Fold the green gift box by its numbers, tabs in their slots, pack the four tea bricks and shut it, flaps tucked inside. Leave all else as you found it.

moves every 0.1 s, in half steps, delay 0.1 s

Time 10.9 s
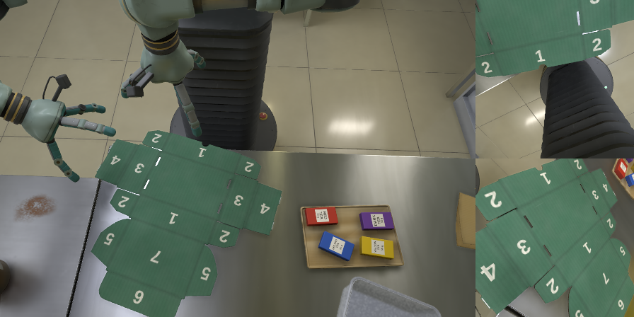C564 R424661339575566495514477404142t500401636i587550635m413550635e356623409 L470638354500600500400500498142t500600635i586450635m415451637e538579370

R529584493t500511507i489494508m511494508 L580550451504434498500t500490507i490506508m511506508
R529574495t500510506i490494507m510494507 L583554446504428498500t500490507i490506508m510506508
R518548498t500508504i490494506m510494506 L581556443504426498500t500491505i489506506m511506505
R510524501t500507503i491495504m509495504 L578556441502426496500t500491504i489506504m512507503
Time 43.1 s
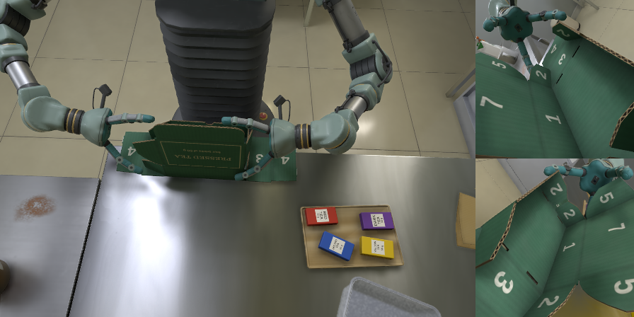C564 R444676352595529494509455411142t500415645i574543645m424544644e357641416 L502675349404528506520549585142t500590642i578455642m423455642e595669405

R459494505499500512500t500507501i490494501m511494502
R459494505496500514500t500505500i489494500m511494500 L502502502502500500500m500503501
R461496503492500517500t500504500i490494500m510494500 L500500502
R464498498483498524500t500507500i490494500m510494500 L500500502
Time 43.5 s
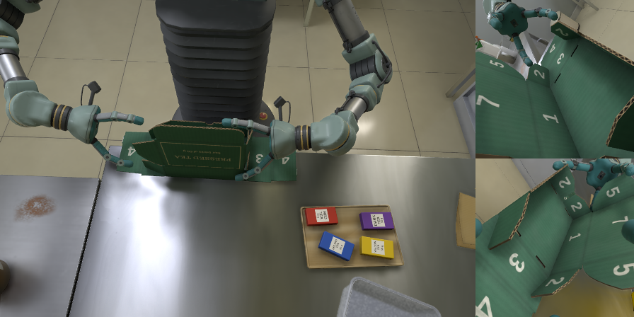C564 R437676353593536494512454412129t500424647i561535647m438536647e354637419 L502676349404528507520548586142t500590642i578455642m423455642e594669405

R473502493474496531500t500510500i489494500m511494500 Lm500503501
R483506488467494538500t500510500i489494500m510494500
R494508485463492542500t500509500i489494500m510494500
R500510484463490542500t500508500i489494500m511494500
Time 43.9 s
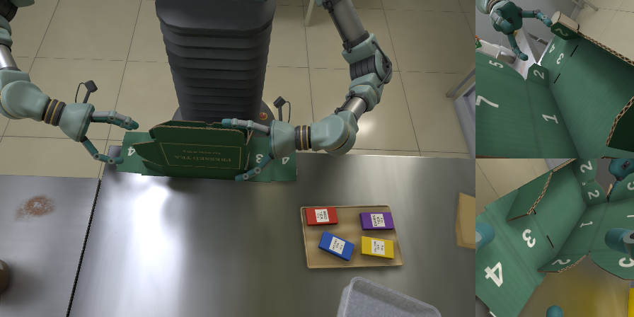C564 R432677351585551490523445420102t500435647i548528646m451528647e352632420 L502676349404528507520547586142t500590642i578455642m422454641e594669404

R504510482463488542500t500508500i490494500m511494500
R506510483465486542500t500509500i490494500m510494500
R508510483467486542500t500510500i495497500m510494500 Lm500504502
R508512483467484542500t500510500i496497500m504498500 Lt500499502
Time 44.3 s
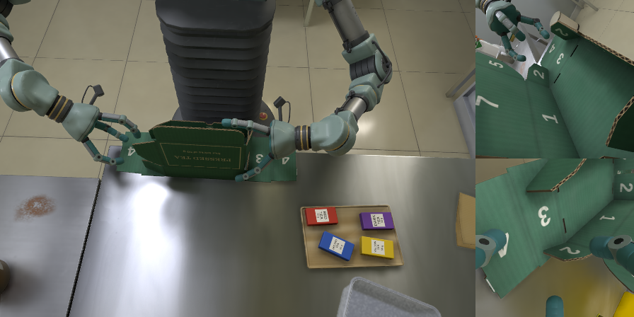C564 R432680348572567482543437435076t500446647i536521647m463521647e352628418 L502676349404528507520547586142t500590642i578455642m422454641e594669404

R510512483469484543500t500510500i496498500m504498500 Lm501504502
R510512483469482543500t500512500
R510512485473482541500t500503499i496498499m505497499 Lt500497501m503505502
R508512485475484537500t500511497i485491495m515491495
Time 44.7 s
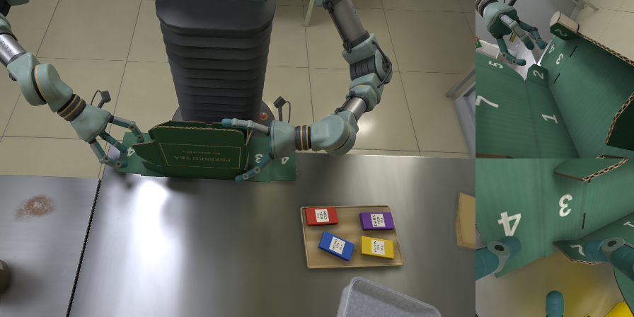C564 R433683344556579475564440452060t500460647i532519647m468518647e354625413 L502676349404528507520547586142t500592642i578455642m421454642e594669404

R505508489483488528500t500503500i498499500m502499500 Lt500496501
Rt500511499i491495498m508495498
Rt500499501i508504502m492505502
hold
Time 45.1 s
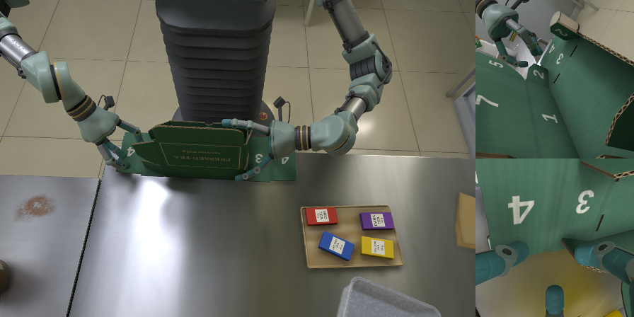C564 R434684342545584471575446461045t500466646i525514645m475514645e357623408 L502676349404528507520548586142t500590642i578455642m422455642e594669405

hold
Ri503502501m497502501
hold
Lt500499501
R502496502 Lt500499500m501503501
hold
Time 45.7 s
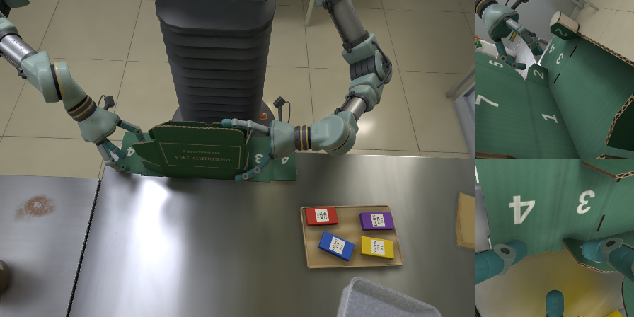C564 R434684342545584471575447462056t500464646i531518647m469518647e357623408 L502676349404528507520548586142t500590642i578455642m422455642e594669405

hold
R502496502
hold
hold
R522504501494500503500
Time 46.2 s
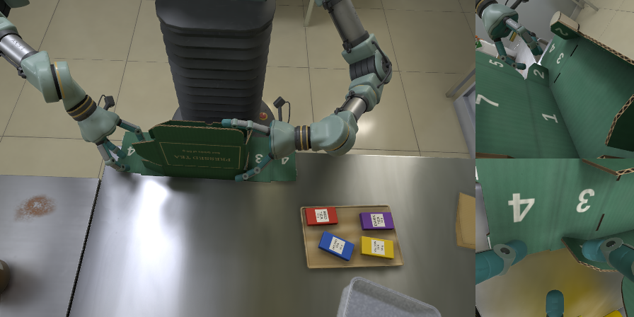C564 R434684342545584471575447462056t500464646i531518647m469518647e357623408 L502676349404528507520548586142t500590641i578455642m422455642e594669405

R540512501485498506500
R548520504483492508500 Lt500499501
R538524505487482507500
R523518511492460503500e512498483
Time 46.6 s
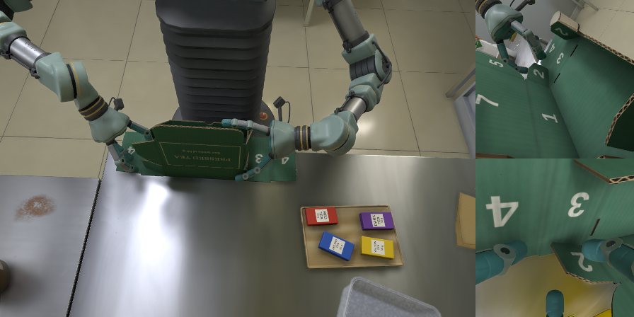C564 R438686342543584466577447466056t500464646i531518647m469518647e359625406 L502676349404528507520547586142t500590641i578455642m422455642e594669405

R510510513496438502500
R502502516498422502500
R500500516500416500500 Lt500498502
R498500518500414500500
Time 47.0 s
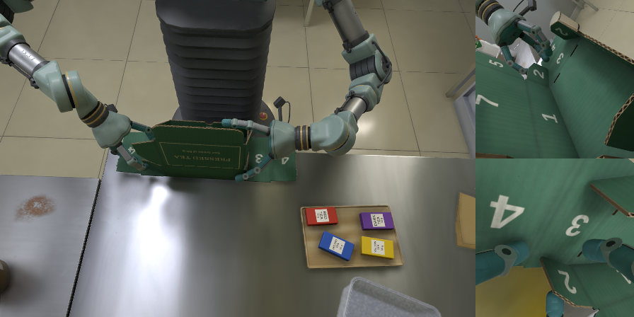C564 R441689344551584481585448497055t500466646i531518647m469518647e361624403 L502676349404528507520547586142t500591641i578455642m422455642e594669405

R500498520500412498500t500497501 Lt500497502
R504496521500414498500t500496501
R528492521500448500500
R556488523500494504500t500496501 Lt500496501
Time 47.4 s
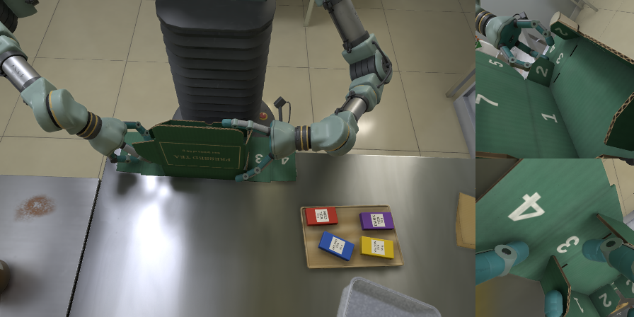C564 R441689347555584504578447533056t500465646i531518647m467517647e365623398 L502676349404528507520547586142t500592642i578455642m422455642e594669404

R572488521499526506500 Lm501502502
R570488519497536508500m501502500 Lt500496501
R537488510t500501500
R493490505502506502500t500502500m500503500 Lm503503502
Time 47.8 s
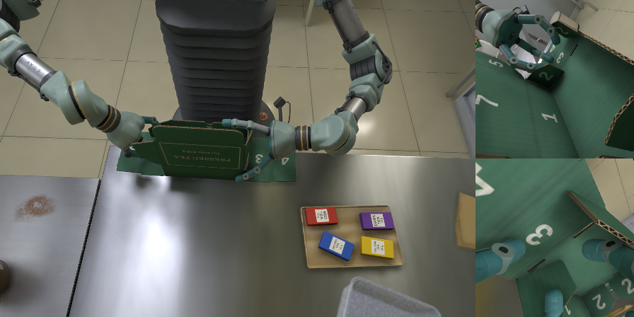C564 R451687350552585502581450531057t500462647i531518647m469517647e368622395 L502676349404528507520547586142t500590642i578455642m420454641e594669405

R438490499508490499500m499502500 Lm504504502
R398488498512478497500
R406488525515476496500
R440492559512480497500m499499500 Lm503504502
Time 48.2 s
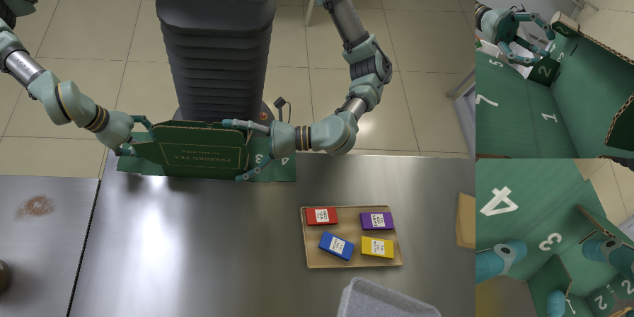C564 R442686350551585507580449532056t500464647i531518647m469519647e366620397 L502676349404528507520547586142t500589642i578455642m422455642e594669405

R491500573510488499500 Lt500498501
R527508562506496501500e495500505
R536514537504510502500 L502498502
R529518514502526502500
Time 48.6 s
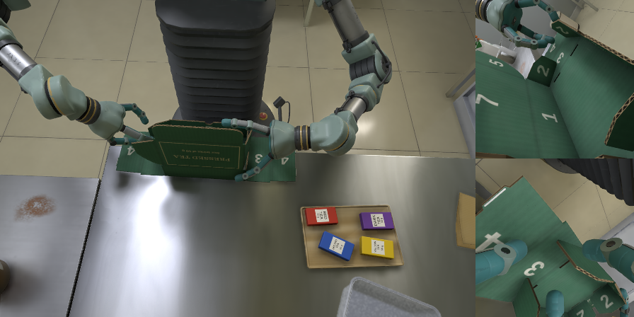C564 R440686361552584515577447534056t500464647i531518647m469518647e361620402 L502676349404528507520547586142t500590642i578455642m422455642e594669405

R514514498502550502500 Lt500499501
R505508491500570500500 Lm502503501
R501502488500586500500
R502500486500594498500t500498500e477536540
